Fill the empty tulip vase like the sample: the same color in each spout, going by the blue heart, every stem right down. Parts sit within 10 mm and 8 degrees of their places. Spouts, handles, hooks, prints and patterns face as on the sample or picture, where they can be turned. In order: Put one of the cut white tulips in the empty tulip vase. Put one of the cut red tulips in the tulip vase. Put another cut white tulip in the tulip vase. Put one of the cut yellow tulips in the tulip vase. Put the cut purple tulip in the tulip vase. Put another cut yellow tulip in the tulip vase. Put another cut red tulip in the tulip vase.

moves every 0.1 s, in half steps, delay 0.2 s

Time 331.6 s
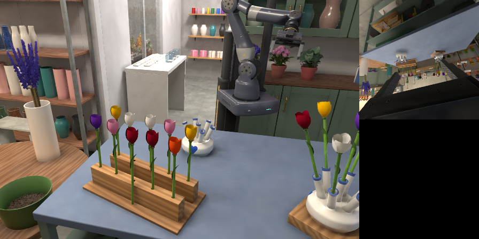C523 R620547547466565431592507462110e570492630

hold
B502497496
B507488486
B514477472
B520465459
B524457449
B527450441
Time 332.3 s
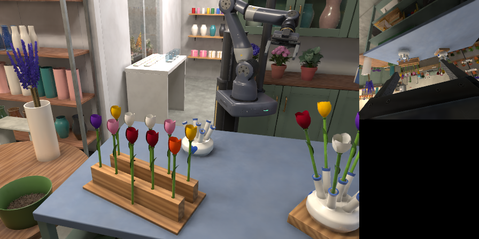C523 R610546540462564433590507456110e566492627

R498500498 B529447438
B530445435
B528448438
B525452443
B522460452
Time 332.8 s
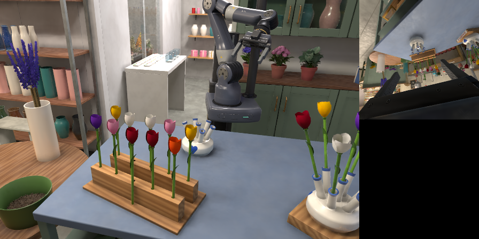C523 R565547519448565444577507437110e543492615

B517470463
B512480475
B505491489
hold
hold
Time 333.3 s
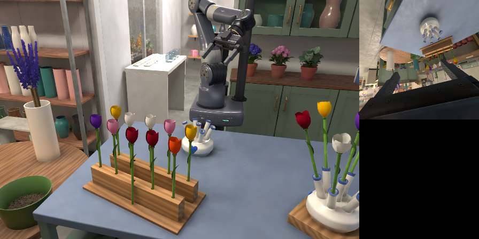C523 R535547512441565452568507427110e525492609

hold
hold
hold
R500492500e500492500
R500476500e500476500
R498460500e500462502
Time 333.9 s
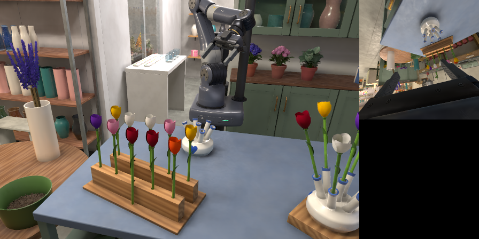C523 R535547512441565452568507427110e525492609

R498450500e500458502
R498448500e500458502
R500456498e500458500
R500462498e502458498
R498474500e502460498
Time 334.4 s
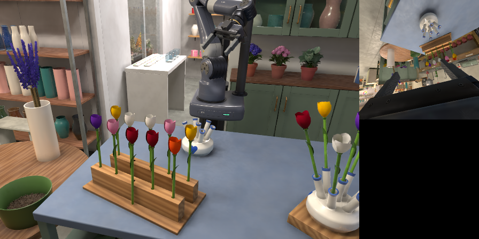C523 R535536512441565452568507427110e524483609

hold
hold
hold
hold
hold
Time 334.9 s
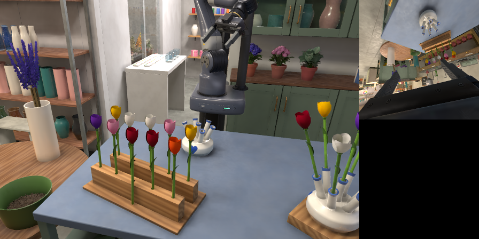C523 R535530512441565452568508427110e525475609

R497502492495504497460
R492506485491508493460
R486512474484514488460
R480516462475522481460
R474524447466532475460
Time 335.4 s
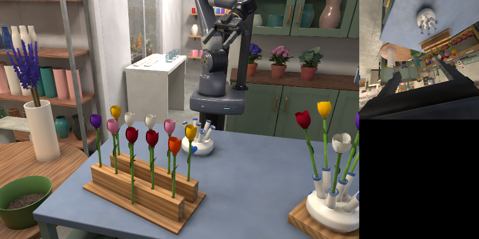C523 R534531510441564451565502424096e526475609

R469530438459540468460
R468534432457542466460
R466534432454540464462
R466536432454540464500
R468534434456540464500
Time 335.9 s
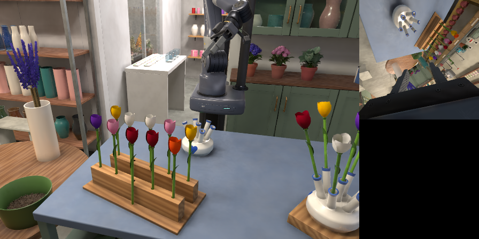C523 R527539494442563449530459414051e537471600

R470536432456540462500
R470536434458540462500
R470536434458540460500
R470538434458540460500
R470538434458540460500
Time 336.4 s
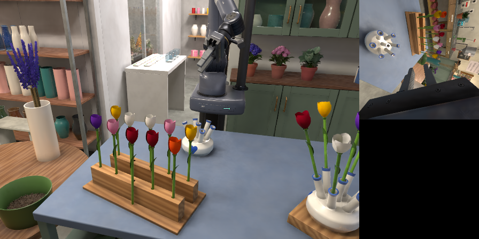C523 R518549476444563446479426436026e544468581

R472538433459542457500
R472538433461542457500
R472540435461542457500
R473540437461540457500
R475540437461540455500
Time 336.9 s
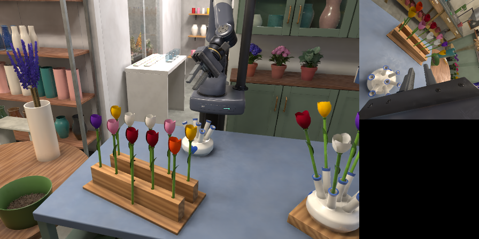C523 R511559458447564444432429482026e544470559

R475538439463540455500
R475538439465542455500
R477538439465542455500
R479540440467540456500
R483534450472534462500
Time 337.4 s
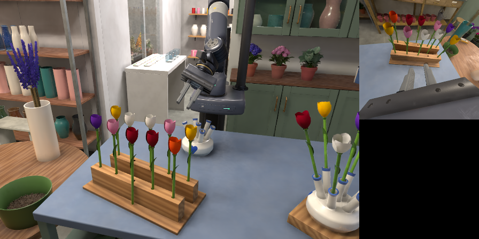C523 R504570440453566442412466533026e540477540

R486524462479528469500
R490514475485518480500
R494508487490512487500
R497502496
hold
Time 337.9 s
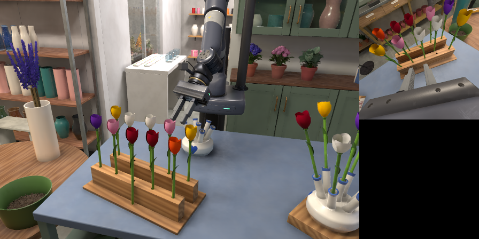C523 R500578428456567441419500559026e536484528

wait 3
R501498504
hold
hold
R498498502
hold
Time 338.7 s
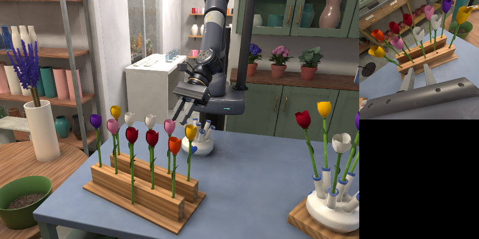C523 R500578428456568440420501560026e536484527

hold
R490502497
R476508489
R458518478
R445526470498500500500
R442528466
R446526465498500500493
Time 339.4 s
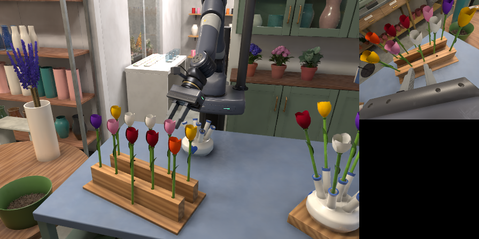C523 R493581424456567440420502560026e534487524

R456524464
R469520466
R478512475
R486506484
hold
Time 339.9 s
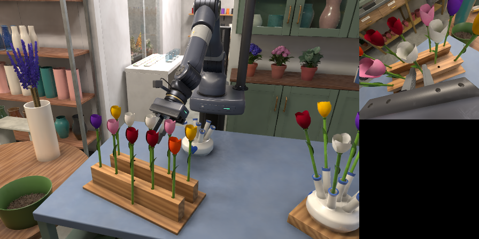C523 R482588414456567440420502560019e526497515

R498500500
R500498502
hold
R500498502500500500488
R500498502
hold
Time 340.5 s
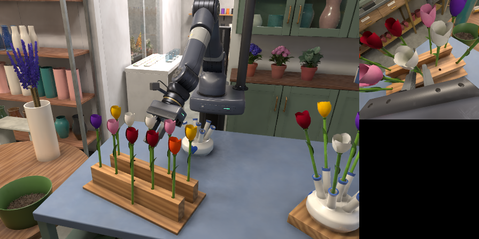C523 R480589413456567440420502560019e525499513

hold
R501484504
R501466504
R501444504
R501430506
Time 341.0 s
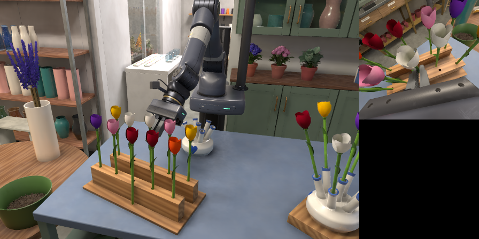C523 R480586413456567440420502560006e525499513

R503420506
R505422507
R516436516502498502500
R532450528505496503500
R557470542505492507500
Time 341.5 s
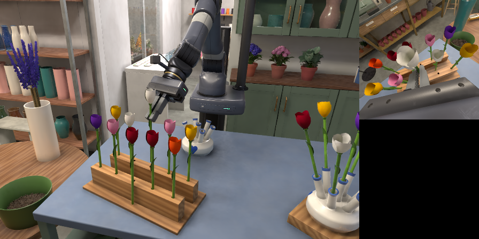C523 R481568414456567440420502560006e528491520

R575484556505490509500
R586490562507490509500
R588490564508488511500
R588492564508488511500
R586492564508488511500
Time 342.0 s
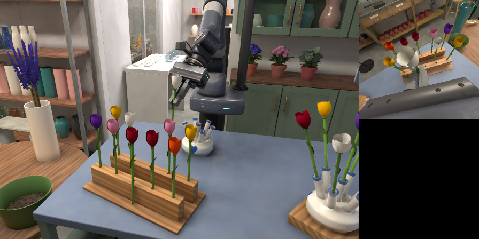C523 R500562427456567440415492553006e536481533

R586494564510488511500
R586494562510488511500
R588494562510486513500
R586494560510486513500
R586496560510486513500
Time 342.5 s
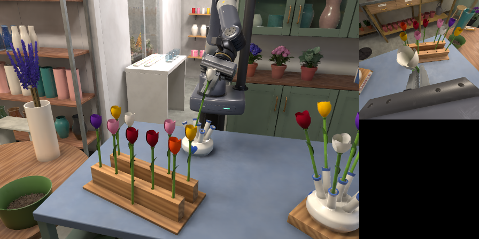C523 R524560445456567440411479541006e545473547

R583498559510486513500
R575504554508488511500
R561506546507490509500
R541506532505494505500
R523506521503496504500
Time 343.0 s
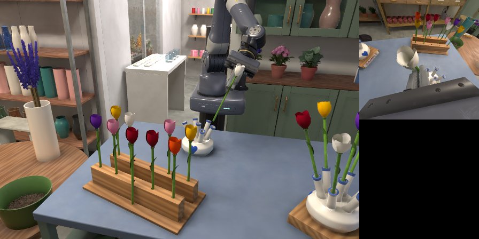C523 R546560460455566439411465528006e551470559

R509504509
hold
hold
hold
hold
hold
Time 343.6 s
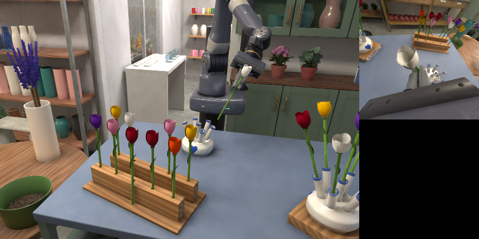C523 R550561464455566439411462525006e552470560

R498500498
hold
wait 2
R493502495
R486508486
R483512480502500498500
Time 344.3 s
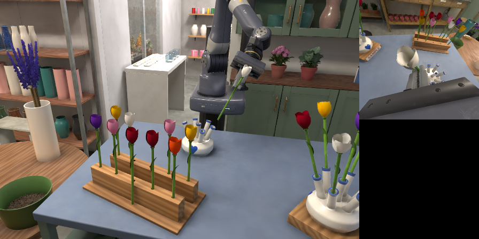C523 R550561463455566440411462525006e552470560

R483514478
R484518486
R487520494
R488520500
R488522504
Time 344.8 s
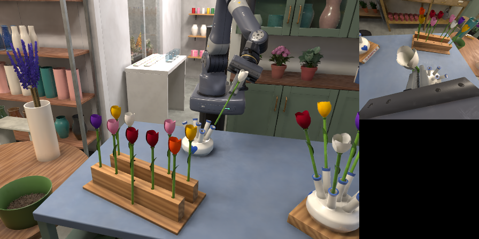C523 R547565459456567440410463525006e552471555

R487526506
R487532506
R485538506
R483540507
R487532506
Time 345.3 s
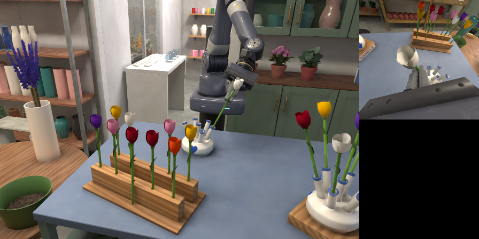C523 R543572459456567440410463525005e553473551

R491522505
hold
R496502503
hold
hold
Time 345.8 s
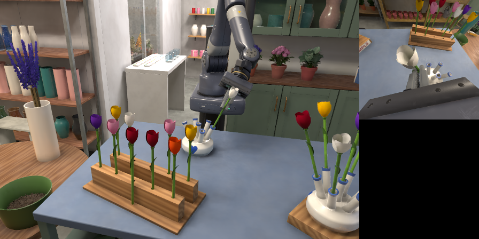C523 R541579460456567440410463525006e553474546

R498502502500500500521
hold
hold
hold
hold
hold
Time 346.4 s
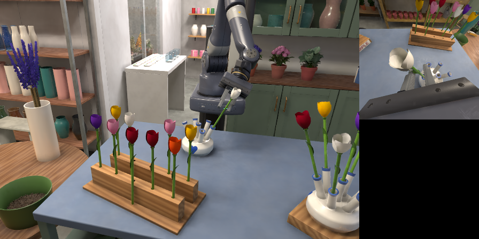C523 R541580460456567440410463525027e553474546

R501494508
R509488519
R513482532
R512476541
R495476537502500498500
R469482521501500496500
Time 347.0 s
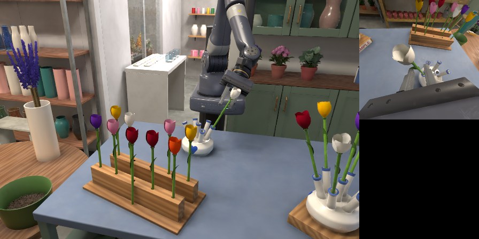C523 R542578464456567440410463525027e553473550

R439484501501498492518
R417482482500498488500
R411480460502498488500
R422478437502498488500
R434480419501498490500
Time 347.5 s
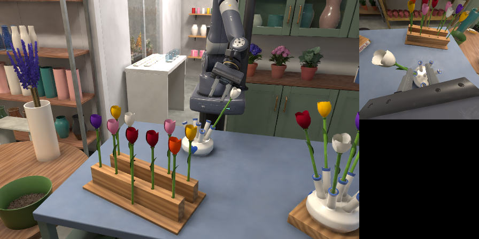C523 R532572467461570440408468523038e547470559

R438482410501498490500
R441484412501498490500
R437484416501498490500
R432484419501498490500
R430486421500498488500
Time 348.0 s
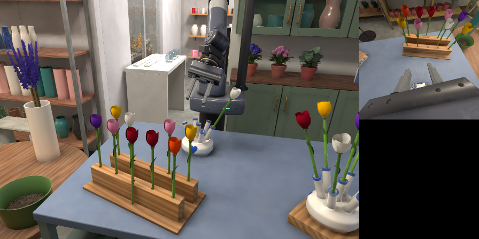C523 R513567445469574440405478522045e540473547

R428486422500498488500
R426486424500496488500
R425484426500496488500
R425484428501498490500
R430484433501498490500
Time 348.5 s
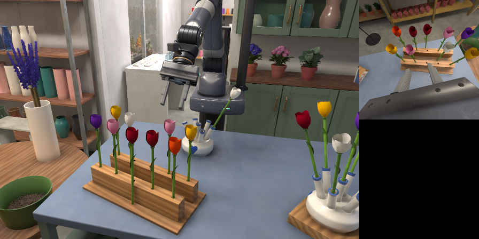C523 R494563423479578440403489520045e529483531

R439486442499498490500
R451488457499500494500
R470490472499500496500
R486492486
R493496497
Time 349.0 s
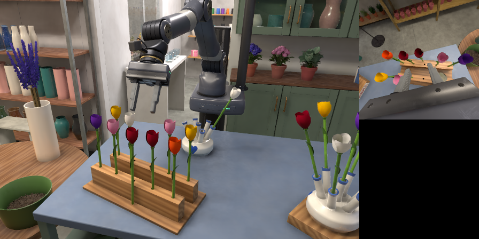C523 R476560406487580441402498518045e517498516

hold
R500498502
hold
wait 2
R503496504
hold
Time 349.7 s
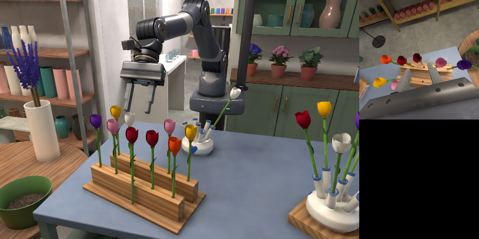C523 R474559404488580441402499518045e516501514

hold
hold
R499512492498500500500
R497524478
R495538466498500502500
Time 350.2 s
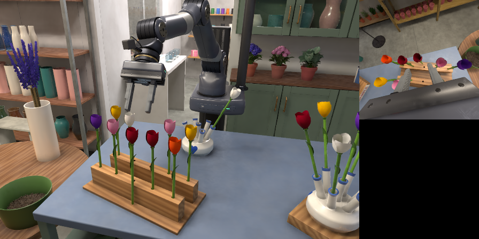C523 R474559404488580441402499518045e516501515

R495544464
R495546464
R493544467
R494534475
R498522484
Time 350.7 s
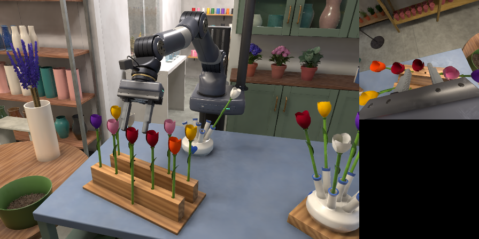C523 R473571394487579440402498518045e514512507

R499508494
hold
hold
R498498502500500500488
hold
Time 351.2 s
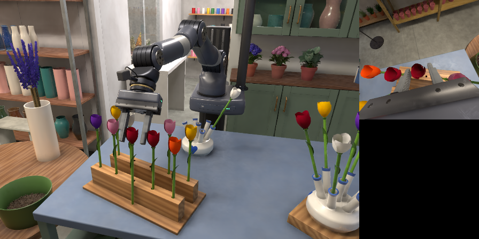C523 R472575390487579440402498518045e513519503

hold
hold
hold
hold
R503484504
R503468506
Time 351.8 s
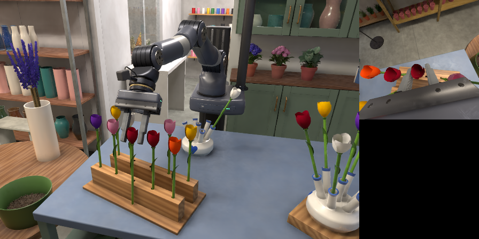C523 R472575390487579440402498518033e512520503

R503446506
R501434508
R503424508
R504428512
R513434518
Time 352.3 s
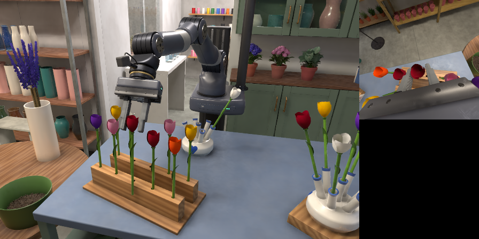C523 R473565391487579440402498518034e513517504

R523446531502500500500
R541466549506498499500
R556484565508498501500
R568490575510496501500
R572492578512496500500
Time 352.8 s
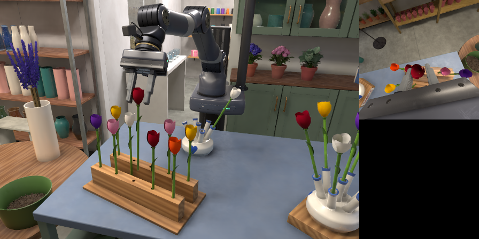C523 R478550398488580441402498517033e517505511

R572496576514496500500
R578496576516496500500
R581498571518494499500
R586498564522494501500
R591500557528492500500
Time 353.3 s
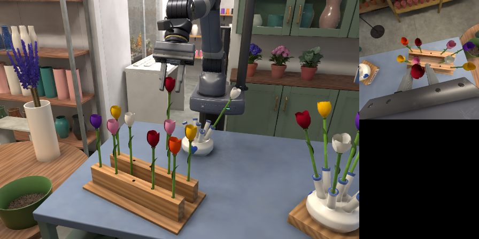C523 R497549418489586450401495513033e528486527

R590502552532490499500
R578502547530492500500
R560498540524494501500
R541498530516496500500
R525498519510496499500
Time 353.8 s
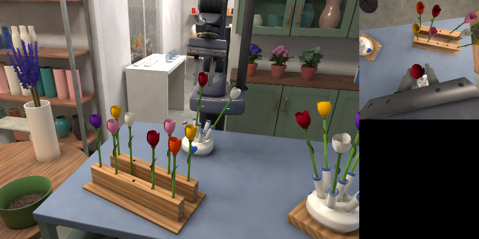C523 R520549433492596472400492504033e538481532

R510498511
R503500504502500500500
hold
hold
hold
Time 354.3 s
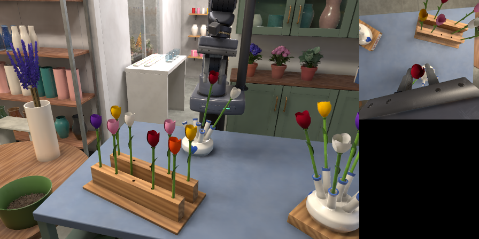C523 R527549438492598480400492501033e540481532

hold
hold
R498498502
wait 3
R497508496
R497516492
R497522494
R498522500
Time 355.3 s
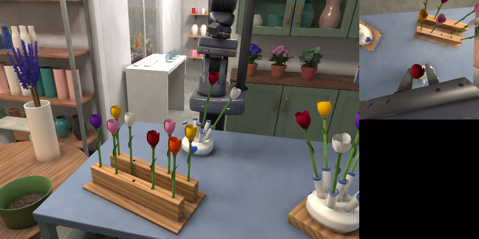C523 R526550437492598480400492501033e540481532

R497524505
R497524508
R498528512
R496532517
R495538519
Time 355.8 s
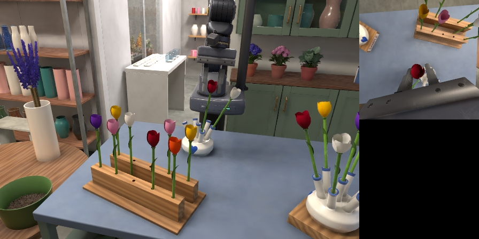C523 R526557437492598480400492501033e539482530

R497538519
R498532516
R498520512
R497510507
hold
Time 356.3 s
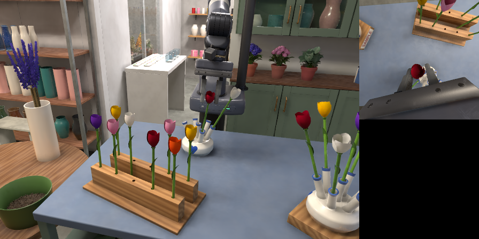C523 R525567441492598480400492501033e539481531

R499502504500500500500
hold
R498500502500500500515
hold
hold
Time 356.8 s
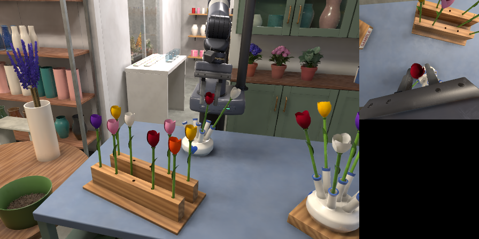C523 R525568441492598480400492502033e539481532

hold
hold
hold
hold
hold
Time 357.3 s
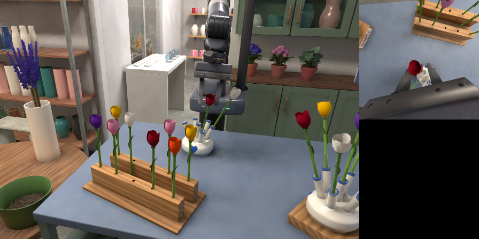C523 R525568441492598480400492502046e539481531

R501496504
R501482506
R501466508
R504448512
R502440514
R492446511496506501500
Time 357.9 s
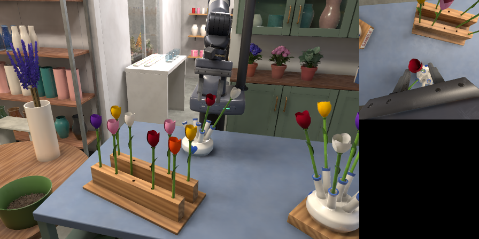C523 R525565442492598480400492502048e539480533

R479462505490512503476
R461480498484518504500
R445494494481524507500
R438502489477526507500
R433508487475528508500
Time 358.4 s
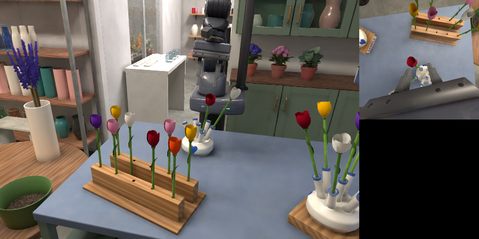C523 R521553443488596474401491510038e539477539

R433514485475530508500
R435520483475530508500
R435530481475530508500
R434538479477528507500
R435552473477528507500
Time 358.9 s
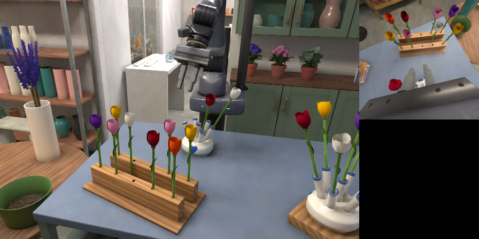C523 R504556439473587459408490539024e536477541

R437564469475530508500
R438572465475530508500
R444570466477528507500
R453558466479526507500
R461540471481522507500
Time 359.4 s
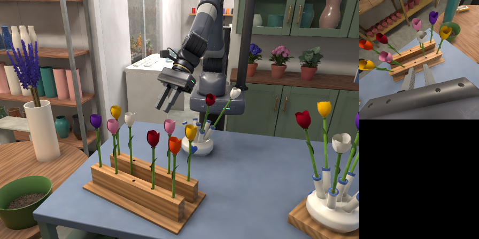C523 R486572431455575451423496564024e531484529

R475520479487514506500
R486510488490508503500
R495502495
R500498500498502500500
R500496502
